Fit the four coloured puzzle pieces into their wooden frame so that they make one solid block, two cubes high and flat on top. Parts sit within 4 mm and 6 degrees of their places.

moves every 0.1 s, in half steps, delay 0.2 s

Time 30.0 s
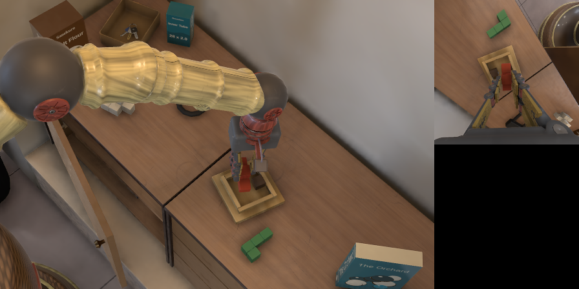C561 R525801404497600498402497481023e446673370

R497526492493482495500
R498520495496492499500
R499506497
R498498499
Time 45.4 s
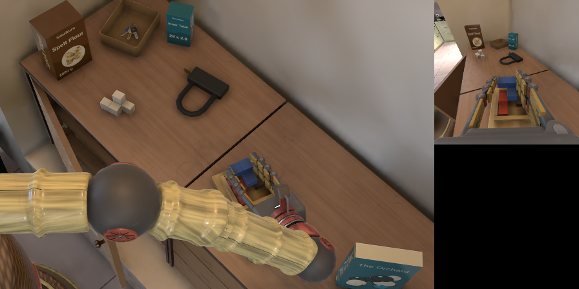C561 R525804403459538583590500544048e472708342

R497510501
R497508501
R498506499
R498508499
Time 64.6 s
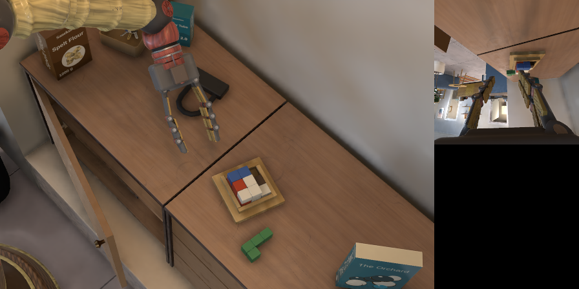C561 R495798423536560429589500545059e405694414

B486519501
B493509500
hold
hold
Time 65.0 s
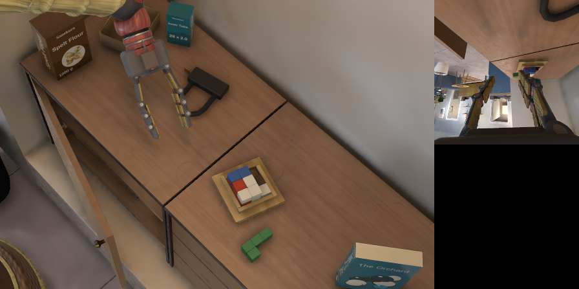C561 R484798430536560429589500545059e396695419

hold
hold
hold
hold
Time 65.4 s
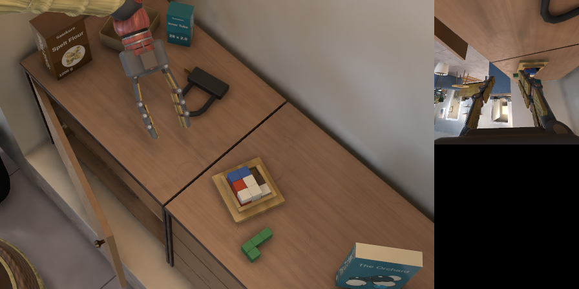C561 R484799430536561429589500545059e396694419

hold
R499494497500500500540
R502492494500500500540
R510486487500500500540
R520484471502500501540
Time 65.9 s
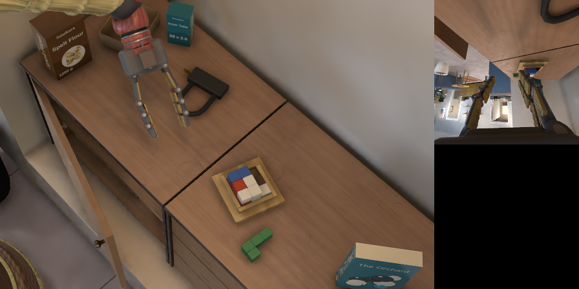C561 R484798430536560429589500545059e396694419

R538478453507498503540
R554474433512494507537
R567474417515492510500
R573482409517490511500
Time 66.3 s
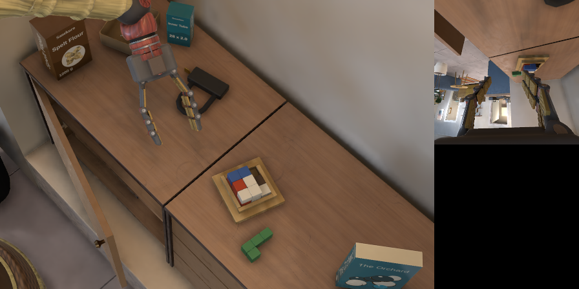C561 R490795423535563431589500546081e397692415

R578490406520490510500
R578498406520490510500
R577516410520490510500
R573540415520490510500
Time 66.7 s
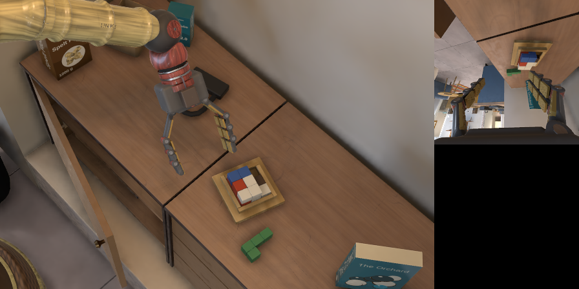C561 R509793401533576444585502553106e404685398

R565562423520488510500
R555574432519488507500
R540564449511492504500
R526548467506496500500
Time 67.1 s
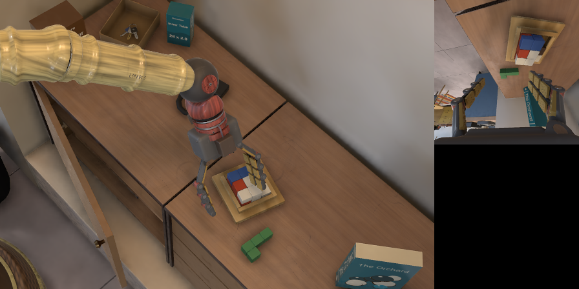C561 R522803386530585456581501559106e412689389

R512526485
R502512494
hold
hold
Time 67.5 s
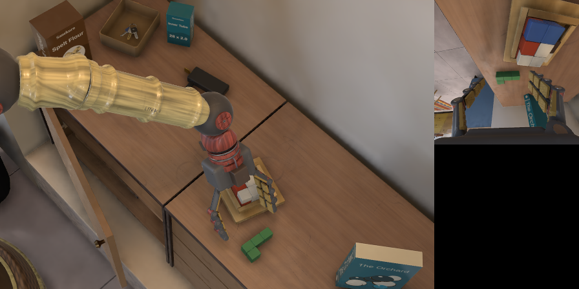C561 R527813380530587461580500561106e419696384

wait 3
R497498501
R497498503
hold
hold
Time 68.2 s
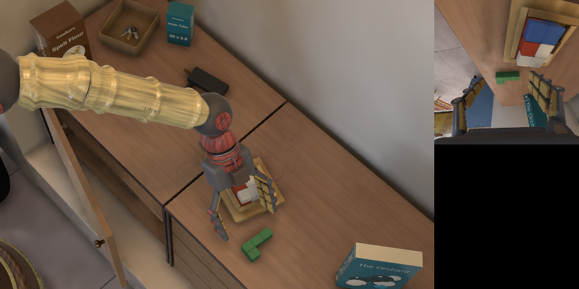C561 R527813380530587461580500561106e419696384

hold
R499498497500500500479
R501502496
R505506493
R507512492
R508516490
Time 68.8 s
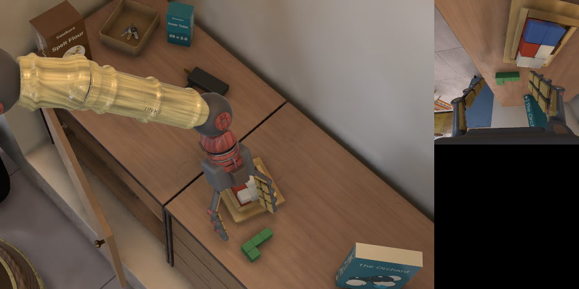C561 R528814380530587460580500561105e419697384

R506518490
R506514490
R504514491
R503512493
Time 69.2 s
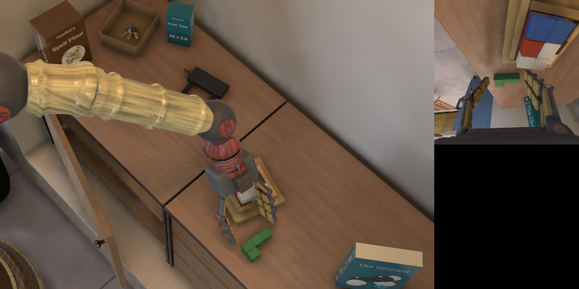C561 R530818378530587460580500561085e422700383

R502508494498500499482
R501502496
R500500500
R498498499
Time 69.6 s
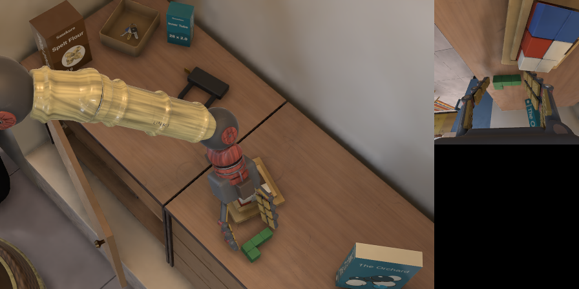C561 R531821376530586460580500561085e423702383

hold
hold
hold
R498498499500500500493
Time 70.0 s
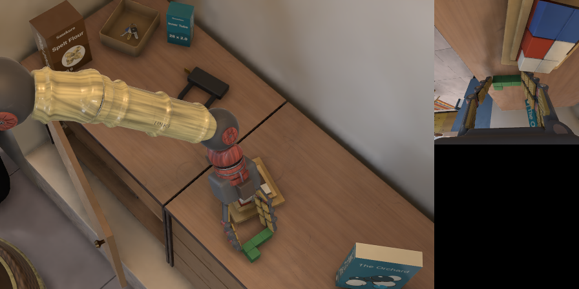C561 R531821376530586460580500561073e423702383

R498498499500500500504
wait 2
R498494499
R497490501
R497480501
R499466502503500499500
R500448506513504499500
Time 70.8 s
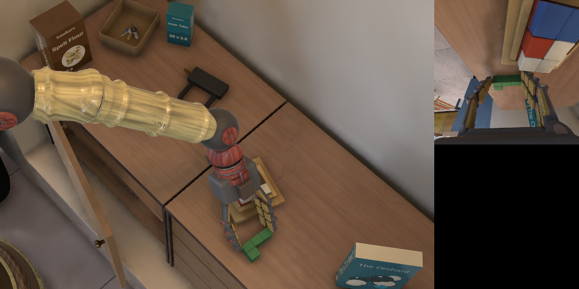C561 R531820376530586460580500561073e422701383

R501436509527512498500
R501440507540520497500
R504450506547524495500
R505458504551526497500
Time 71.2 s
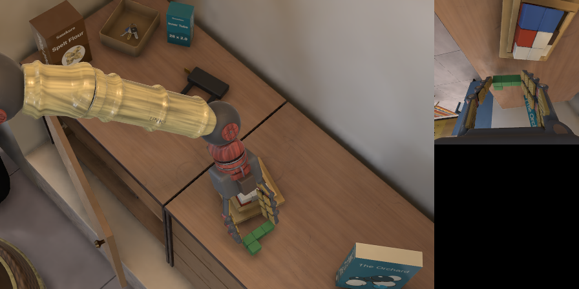C561 R531812378530589467582494557073e420695381

R503458503551528497500
R503458503551530497500
R503458508550532498500
R503460510549534500500
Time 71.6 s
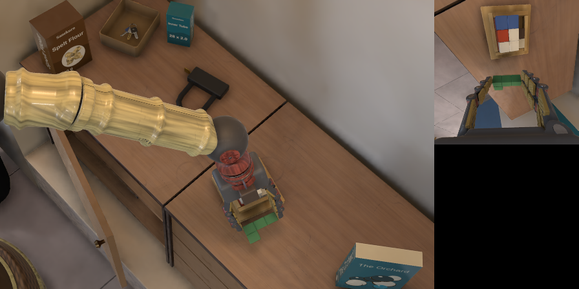C561 R532803379528596494590475535073e417688372

R503460510549534500500
R501464513548536500500
R500466517546538499500
R499474525545538501500
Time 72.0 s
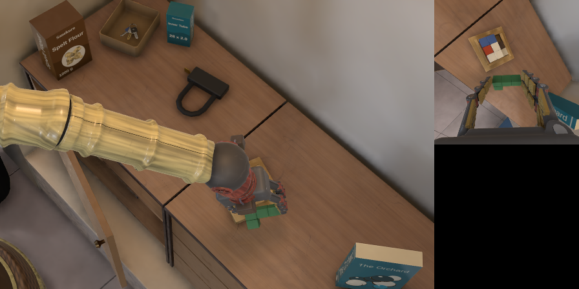C561 R533795381531593520595468502073e415684364

R499482530543538500500
R502490533541540499500
R499494536542542497500
R495500539540542497500
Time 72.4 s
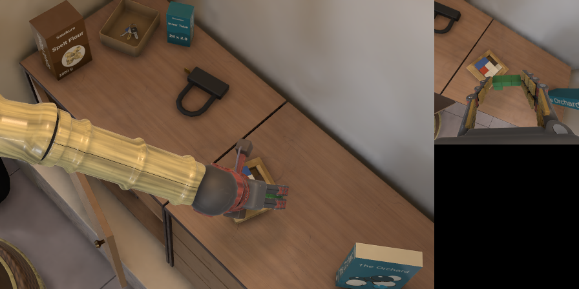C561 R533790385539583539590474465073e412682360

R494502541539544494500
R494508543536544491500
R494514543533544487500
R494522543531542487500
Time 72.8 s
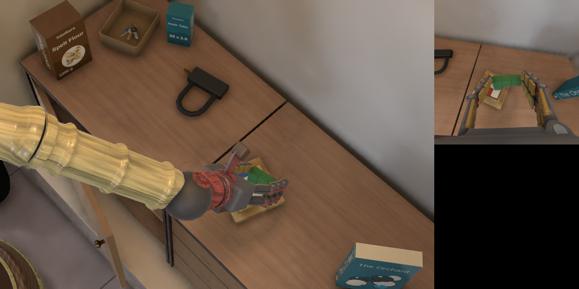C561 R533791395557567547570489430073e404684362

R494530543527536485500
R492536531517524490500
R493534517507512494500
R498520506
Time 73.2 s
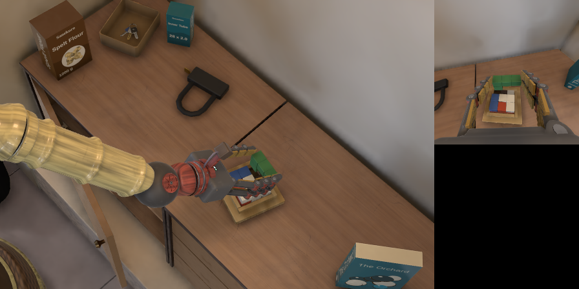C561 R532797403575552541547500412073e395697368

R499508502
hold
R497498501
hold
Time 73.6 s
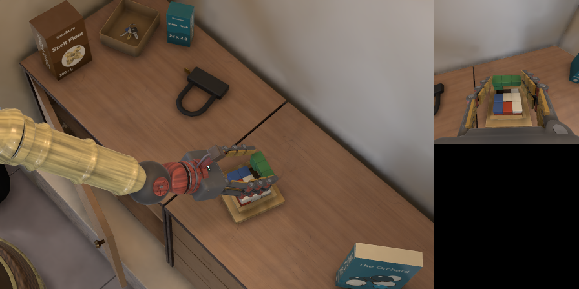C561 R532801405577551539545501410073e395701368

hold
hold
R496496499
R494498498
R494500498
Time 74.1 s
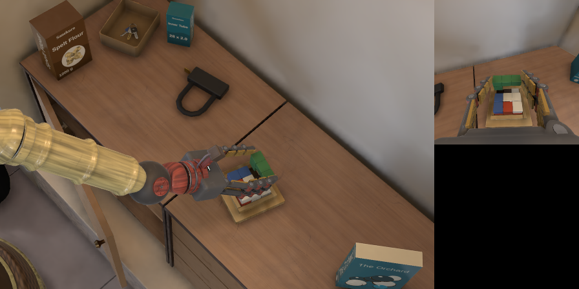C561 R531801405577551539545501411073e395701369

R494500498501500498500
R494500498
R494502498
R496504499
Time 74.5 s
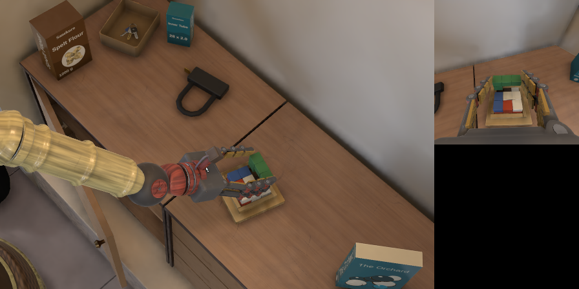C561 R531802404577550539545501411073e394702368

R498506499
R498506499
R498506499
R498504499504500501500
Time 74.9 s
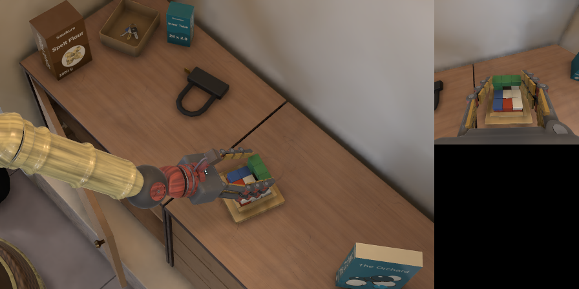C561 R530804404577550539545501411073e395703368

R499504497506500502500
R500506496507500503500
R500506496507500503500
R499506497
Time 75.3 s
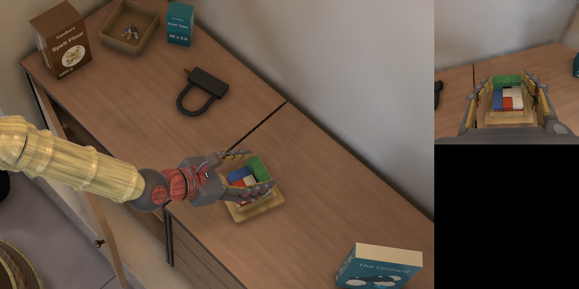C561 R530806404577550541545504411073e396704368

R498506499
R497508501
R497506501
R497508503496500499500
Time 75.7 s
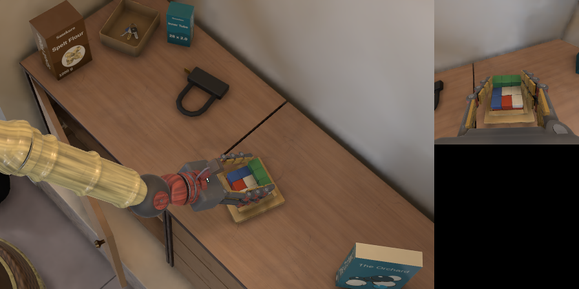C561 R531808403576550542545507411073e397705367

R497506503491500496500
R496506505491502496500
R497506503
R497508501498500499500
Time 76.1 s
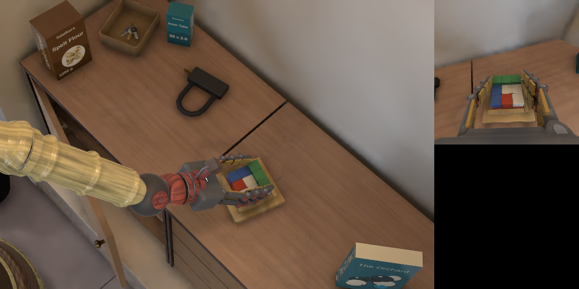C561 R530810404577550540545502411073e397707368

R498508499
R498504499
R498500499
hold
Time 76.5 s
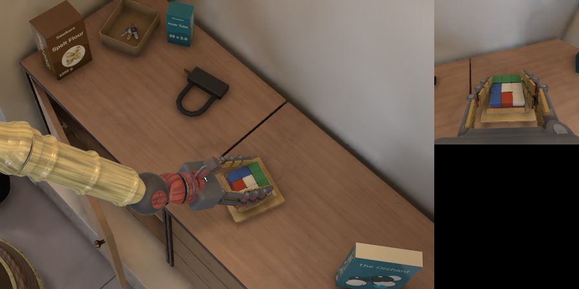C561 R530812404577550539545501410073e396709369

hold
R497498501500500500511
hold
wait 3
R498498499
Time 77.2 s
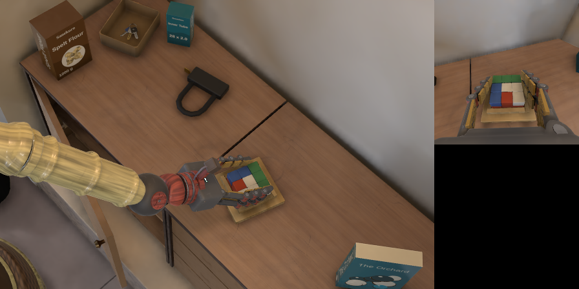C561 R530813404577550539544501410074e397709369

hold
hold
hold
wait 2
R494492498
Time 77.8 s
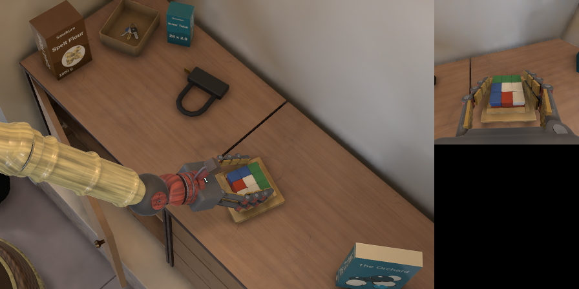C561 R530813404577550539545501410084e397709369

R485486494
R477474489500500500540
R477452489500500500540
R481426493500500500540
R487404495498500499540
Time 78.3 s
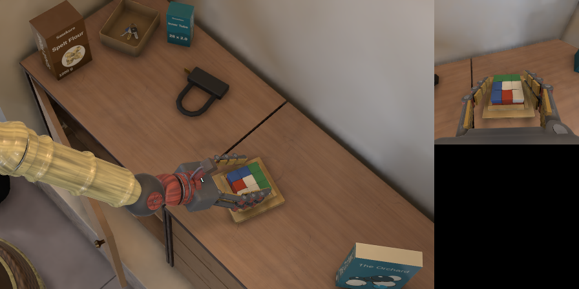C561 R527809403577550539544501410084e392704368

R491396496500500500540
R494410498500500500540
R498436499500498500539
R499462502
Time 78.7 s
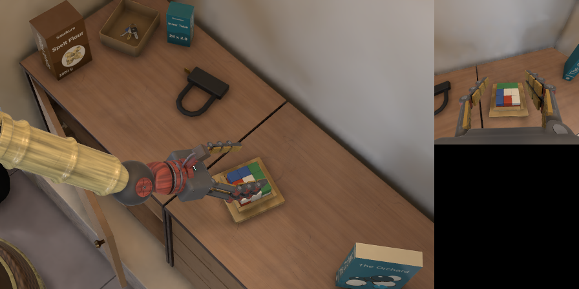C561 R525790402578550539544501410097e386691367

R500480500
Re514482503
hold
hold
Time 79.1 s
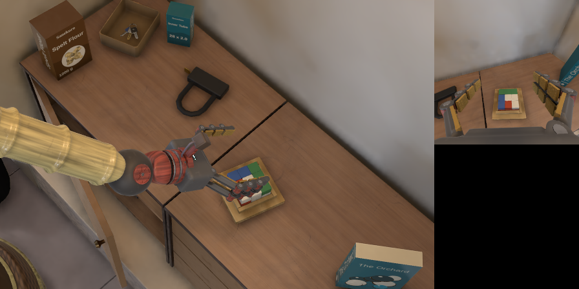C561 R525784402577550539545501411131e386687367

hold
hold
hold
hold
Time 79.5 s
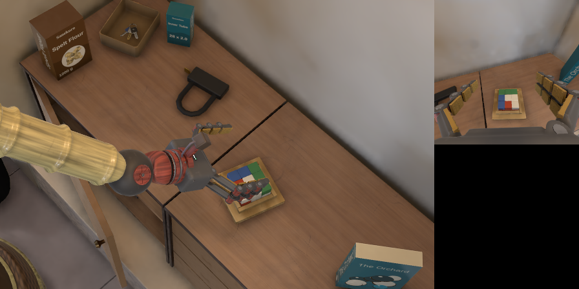C561 R525784402577550539545501411132e386686367

hold
hold
hold
hold
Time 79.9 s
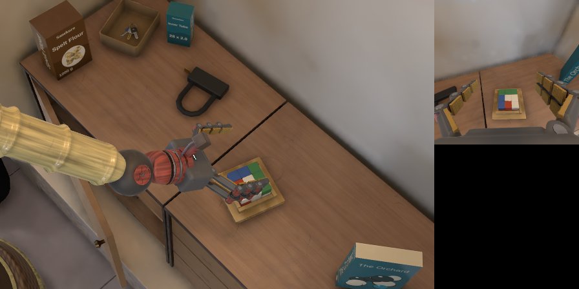C561 R525784402577550539545501411132e386686367

hold
hold
hold
hold
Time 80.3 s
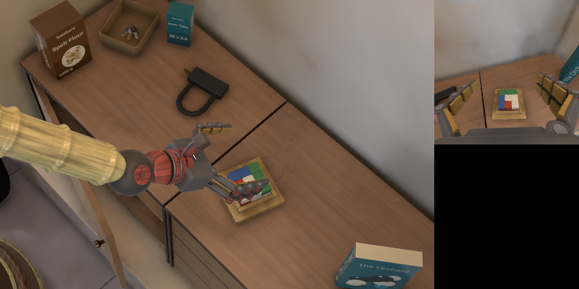C561 R525784402577550539545501411132e386686367

done
